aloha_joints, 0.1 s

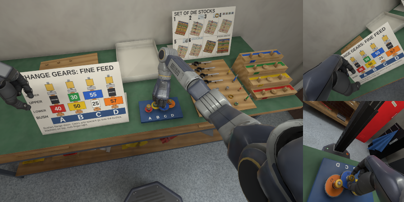R joints 14 57 -42 37 57 -116 -139, 500 -183 63, -1 0 -100, -89 45 1, 8, tips 15 30 125, 15 63 126, 6 44 74, -10 40 66, -22 39 59. L joints 76 95 -66 122 80 -83 48, 423 258 348, 0 0 -100, -100 0 0, 14, tips 15 -27 124, 15 -67 126, 7 -44 74, -10 -40 66, -21 -39 59. Torso joints 682. Base. Head -14 54. Camera 105 -17 683, 56 -14 -81, -25 -97 0
[1.324, 1.667, -1.145, 2.130, 1.400, -1.443, 0.832, 0.14, 0.015, -0.027, 0.124, 0.015, -0.067, 0.126, 0.007, -0.044, 0.074, -0.010, -0.040, 0.066, -0.021, -0.039, 0.059, 0.243, 0.990, -0.731, 0.639, 0.999, -2.019, -2.431, 0.09, 0.015, 0.030, 0.125, 0.015, 0.063, 0.126, 0.006, 0.044, 0.074, -0.010, 0.040, 0.066, -0.022, 0.039, 0.059, 0.682, 0.000, 0.000, 0.000, -0.249, 0.950]

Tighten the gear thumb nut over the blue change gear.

[1.323, 1.667, -1.146, 2.130, 1.399, -1.443, 0.833, 0.14, 0.015, -0.027, 0.124, 0.015, -0.067, 0.125, 0.006, -0.043, 0.074, -0.010, -0.040, 0.066, -0.021, -0.039, 0.059, 0.298, 0.953, -0.711, 0.707, 1.042, -1.976, -2.265, 0.00, 0.015, 0.034, 0.124, 0.015, 0.060, 0.126, 0.007, 0.044, 0.073, -0.010, 0.040, 0.066, -0.021, 0.039, 0.059, 0.682, 0.000, 0.000, 0.000, -0.248, 0.950]
